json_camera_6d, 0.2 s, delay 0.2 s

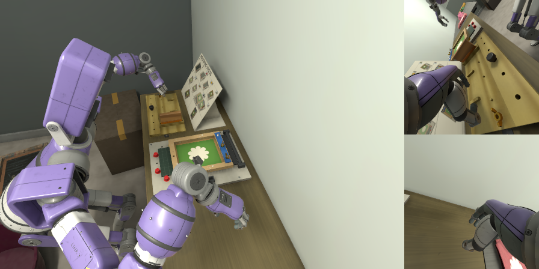R 75 244 646, 0 70 71, 98 14 -13, 46, tips 15 17 125, 21 77 126, 4 77 126, -13 77 122. L -241 -252 1328, 34 56 76, -43 -62 65, 29, tips 16 -17 107, 16 -78 108, 7 -44 74, -10 -40 66. Base. Camera 822, 0 -71 -71
{"right": {"position": [0.075, 0.244, 0.646], "rotation": [0.191, -0.696, 0.692, 0.982, 0.138, -0.133], "gripper": 0.046, "thumb": [0.015, 0.017, 0.125], "index": [0.021, 0.077, 0.126], "middle": [0.004, 0.077, 0.126], "ring": [-0.013, 0.077, 0.122]}, "left": {"position": [-0.241, -0.252, 1.328], "rotation": [-0.836, 0.548, -0.024, -0.427, -0.624, 0.655], "gripper": 0.029, "thumb": [0.016, -0.017, 0.107], "index": [0.016, -0.078, 0.108], "middle": [0.007, -0.044, 0.074], "ring": [-0.010, -0.040, 0.066]}, "base": [0.000, 0.000, 0.000]}

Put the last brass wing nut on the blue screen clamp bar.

{"right": {"position": [0.075, 0.244, 0.646], "rotation": [0.192, -0.696, 0.692, 0.981, 0.138, -0.133], "gripper": 0.046, "thumb": [0.015, 0.016, 0.125], "index": [0.021, 0.077, 0.126], "middle": [0.004, 0.078, 0.126], "ring": [-0.013, 0.076, 0.122]}, "left": {"position": [-0.267, -0.267, 1.373], "rotation": [-0.850, 0.524, 0.049, -0.369, -0.659, 0.655], "gripper": 0.030, "thumb": [0.016, -0.017, 0.107], "index": [0.016, -0.078, 0.108], "middle": [0.007, -0.043, 0.073], "ring": [-0.010, -0.040, 0.066]}, "base": [0.000, 0.000, 0.000]}
